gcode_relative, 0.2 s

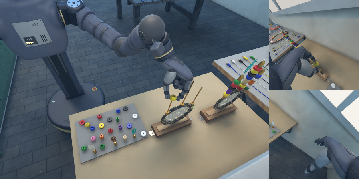R 540 -220 1035, 0 0 -100, 100 0 0, 96, tips 15 -12 123, 21 106 124, 4 106 125, -13 107 122, -28 104 102. L 711 418 991, 27 -20 -94, -54 -84 2, 9, tips 16 -28 125, 16 -62 126, 7 -44 67, -10 -41 60, -21 -40 54. Base. Camera 907 179 1362, -57 27 -77, 41 91 2

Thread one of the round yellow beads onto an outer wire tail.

T2 G91 G1 X-0.8 Y-0.3 Z-32.3 A0.0 B0.0 C0.0 S0.0
